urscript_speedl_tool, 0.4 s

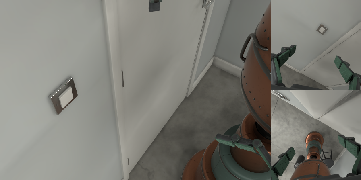R 30 432 627, 0 100 0, -17 0 99, 138. L 138 535 196, -72 45 52, 42 -32 85, 126. Camera 1880, 0 81 59, 100 1 0

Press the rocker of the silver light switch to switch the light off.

speedl(in_tool([0.000, 0.002, 0.000, 0.00, 0.00, 0.00]), a=5) # right
rq_move(0) # right
speedl(in_tool([0.028, 0.020, 0.200, 0.00, 0.01, 0.22]), a=5) # left
rq_move(128) # left
